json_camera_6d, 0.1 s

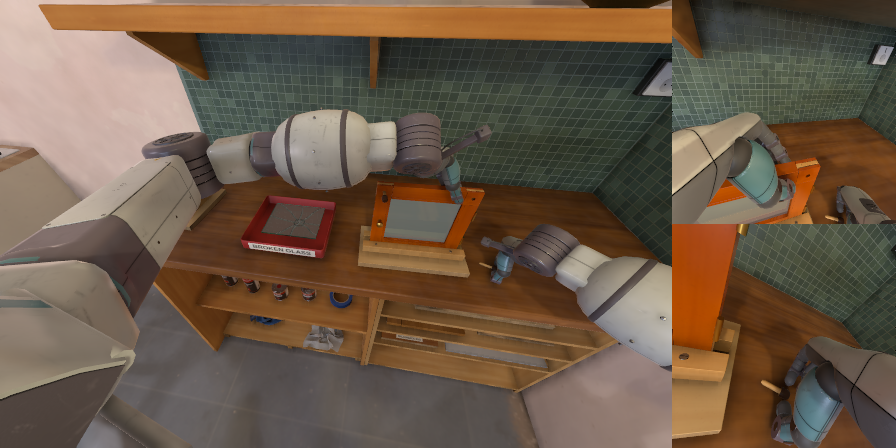R 480 141 736, 0 73 69, 57 -57 59, 15, tips 24 33 133, 26 83 134, 8 54 93. L 300 -81 616, 57 65 50, -13 68 -72, 19, tips 21 -37 153, 30 -77 155, 6 -76 155. Base. Head 22 43. Camera 606, 0 -73 -69
{"right": {"position": [0.480, 0.141, 0.736], "rotation": [-0.820, -0.391, 0.419, 0.573, -0.566, 0.593], "gripper": 0.015, "thumb": [0.024, 0.033, 0.133], "index": [0.026, 0.083, 0.134], "middle": [0.008, 0.054, 0.093]}, "left": {"position": [0.300, -0.081, 0.616], "rotation": [0.810, -0.349, -0.472, -0.128, 0.679, -0.723], "gripper": 0.019, "thumb": [0.021, -0.037, 0.153], "index": [0.030, -0.077, 0.155], "middle": [0.006, -0.076, 0.155]}, "base": [0.000, 0.000, 0.000], "head": [0.381, 0.756]}

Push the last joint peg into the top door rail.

{"right": {"position": [0.480, 0.142, 0.736], "rotation": [-0.820, -0.390, 0.419, 0.573, -0.565, 0.594], "gripper": 0.015, "thumb": [0.024, 0.033, 0.133], "index": [0.026, 0.083, 0.135], "middle": [0.009, 0.054, 0.093]}, "left": {"position": [0.300, -0.080, 0.616], "rotation": [0.809, -0.348, -0.473, -0.129, 0.680, -0.722], "gripper": 0.016, "thumb": [0.021, -0.042, 0.153], "index": [0.029, -0.077, 0.155], "middle": [0.006, -0.077, 0.155]}, "base": [0.000, 0.000, 0.000], "head": [0.381, 0.756]}
